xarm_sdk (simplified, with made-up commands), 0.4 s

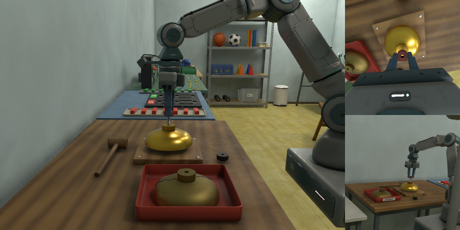R 583 -24 140, 1 0 -100, -15 -99 0, 28. Camera 573 872 338, 0 -97 -23, -100 0 0
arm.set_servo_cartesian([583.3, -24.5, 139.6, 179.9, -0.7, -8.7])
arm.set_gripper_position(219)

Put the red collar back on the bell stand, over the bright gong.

arm.set_servo_cartesian([583.3, -25.4, 131.6, 180.0, -0.7, -8.7])
arm.set_gripper_position(0)
